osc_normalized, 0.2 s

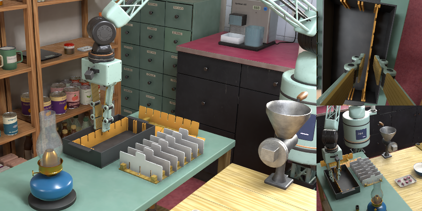R 801 -485 77, 0 -1 -100, 3 -100 1, 26. Camera 1943 627 747, -75 -56 -35, -61 79 3

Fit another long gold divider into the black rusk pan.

[-0.110, 0.040, 0.122, -0.001, 0.005, 0.165, 0.64]
